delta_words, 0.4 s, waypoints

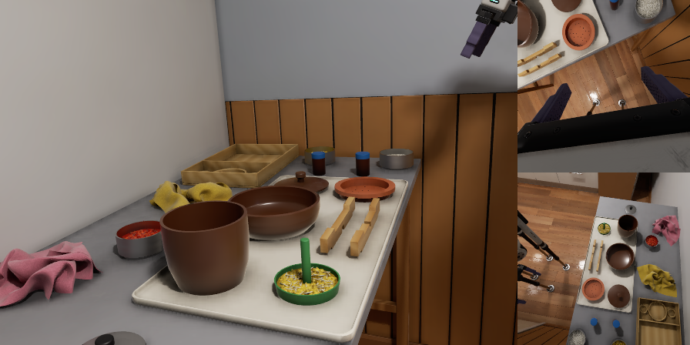R 478 40 1035, -36 91 22, 57 3 82, 110. Camera 375, -2 26 96, 100 8 0

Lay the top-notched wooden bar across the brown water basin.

R left 16 down 11 near 8 ccw 5 tipleft 1 close 40
